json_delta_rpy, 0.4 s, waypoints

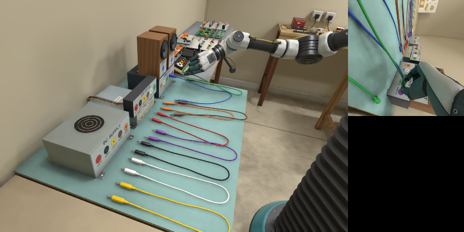R 584 -519 65, 76 -33 -56, 44 90 7, 0, tips 14 36 124, 16 57 125, 6 45 63, -10 42 56, -22 42 51. Base. Camera 776 351 464, -13 -80 -59, -99 12 6

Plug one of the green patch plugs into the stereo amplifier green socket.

{"arm": {"position": {"x": 47.8, "y": 48.6, "z": 5.3}, "rotation": {"roll": 0.0, "pitch": -0.1, "yaw": 0.0}, "thumb": {"thumb_x": 1.6, "thumb_y": 7.0, "thumb_z": -2.2}, "index": {"index_x": 0.1, "index_y": -7.0, "index_z": -2.3}, "middle": {"middle_x": 0.0, "middle_y": 0.0, "middle_z": 1.0}, "ring": {"ring_x": 0.0, "ring_y": 0.7, "ring_z": 1.0}, "little": {"little_x": 0.7, "little_y": -0.7, "little_z": 0.3}}}
